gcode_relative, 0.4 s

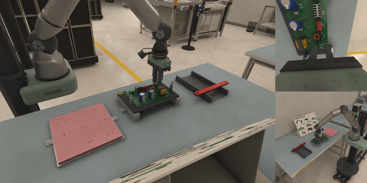R 451 -336 73, 0 -1 -100, 0 100 -1, 25. Base. Camera 31 -851 460, 43 70 -56, 86 -51 2

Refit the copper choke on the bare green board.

G91 G1 X-28.9 Y-8.5 Z21.3 A-0.1 B-0.1 C2.7 S44.1
